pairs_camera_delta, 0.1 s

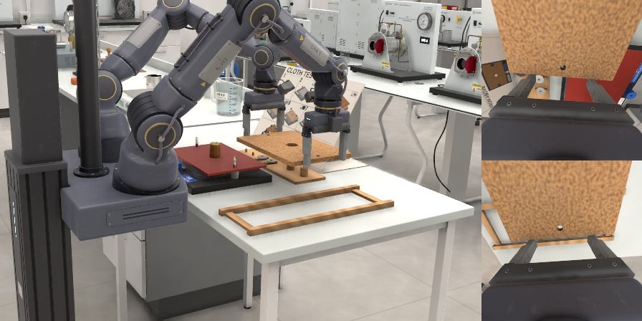R 214 -6 1655, -2 96 27, 87 -12 48, 100. L 66 -83 1904, -2 95 30, -87 13 -48, 101. Base. Camera 593, 2 -96 -28

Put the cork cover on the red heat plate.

R: position x=-43 y=-11 z=+31 rotation rx=+0.8 ry=-0.1 rz=+0.3 grip=-1 | L: position x=-39 y=-9 z=+20 rotation rx=-0.7 ry=-0.2 rz=-0.1 grip=-1 | base forward=+0 left=+0 turn_left=+0.0
